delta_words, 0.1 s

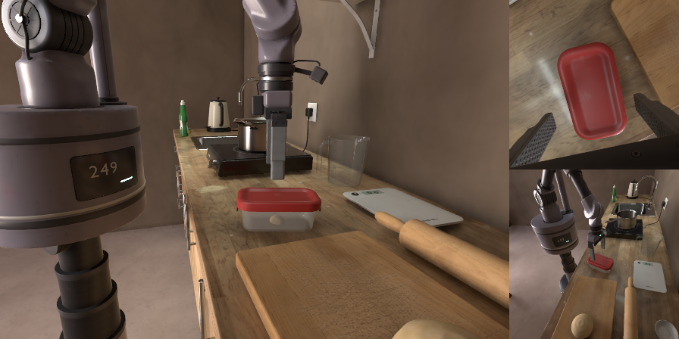R 42 139 545, 2 100 0, 2 0 -100, 110. Camera 1181, 0 26 96, 100 -1 0

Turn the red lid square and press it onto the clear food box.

R left 5 up 26 away 1 tipleft 1
